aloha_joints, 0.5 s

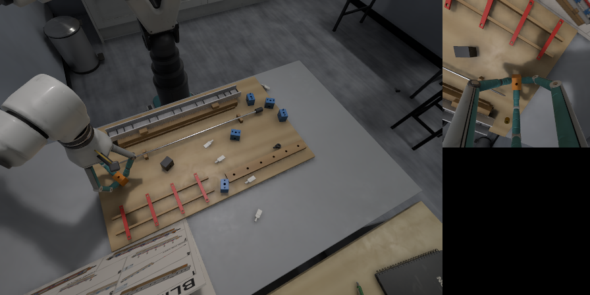R joints 102 65 -98 105 -90 86 -49, 507 -289 42, 0 -1 -100, -2 -100 1, 22, tips 0 -17 199, 15 10 199, -15 9 199. Torso joints 246. Base. Camera 819 -149 607, -43 23 -87, 43 90 3
[1.781, 1.128, -1.710, 1.827, -1.569, 1.498, -0.854, 0.12, 0.000, -0.017, 0.199, 0.015, 0.010, 0.199, -0.015, 0.009, 0.199, 0.246, 0.000, 0.000, 0.000]

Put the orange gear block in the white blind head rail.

[1.843, 1.038, -1.706, 1.890, -1.503, 1.553, -0.648, 0.04, 0.000, -0.007, 0.196, 0.003, 0.001, 0.194, -0.004, 0.002, 0.195, 0.248, 0.000, 0.000, 0.000]
